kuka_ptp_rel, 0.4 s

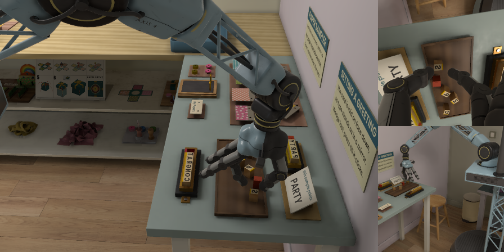R joints 22 60 37 87 -38 51 -131, 791 26 66, -8 4 -100, -92 37 9, 28, tips 0 -27 176, 30 124 157, 0 24 178, -30 122 159. Torso joints 574. Base. Camera 570 -680 731, 7 82 -56, 99 -10 -3

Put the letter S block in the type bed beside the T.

PTP_REL {A1 0.34, A2 0.52, A3 0.58, A4 -0.53, A5 -0.44, A6 0.71, A7 -3.10}
GRIP(28.3)
